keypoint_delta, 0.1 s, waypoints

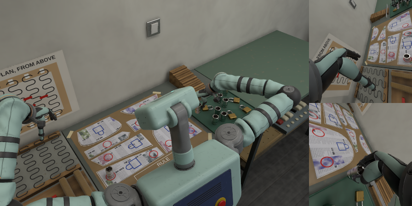R 198 896 1006, 0 100 0, -91 0 41, 27, tips 13 19 104, 18 58 105, 3 58 105. L -398 658 642, 0 100 0, -13 0 -99, 81, tips 13 10 103, 18 -89 104, 3 -90 105. Base. Camera 1800, -2 65 76, 100 3 0

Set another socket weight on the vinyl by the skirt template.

R376488439486499506514499494t501516496i499490497m500494498 L499501500500499500500499500 B500500500
